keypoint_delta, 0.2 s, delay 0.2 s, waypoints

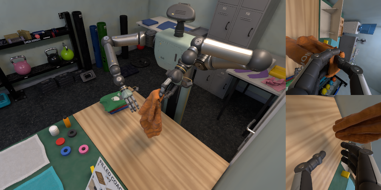R -31 818 779, 50 55 -67, 4 -78 -62, 40, tips 0 -30 145, 23 28 146, 0 28 146, -23 28 146. L 115 534 611, -57 62 -55, -44 -79 -44, 0, tips 0 10 145, 23 7 143, 0 -7 149, -23 1 144. Base. Camera 1824, 2 66 75, 100 -3 0

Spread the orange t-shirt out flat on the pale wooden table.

R503507492511500508495499495t500500500i500501500m500501500r500500500 L500499500499502501500502501t500485492i500499500m500513495r500502500 B500500500
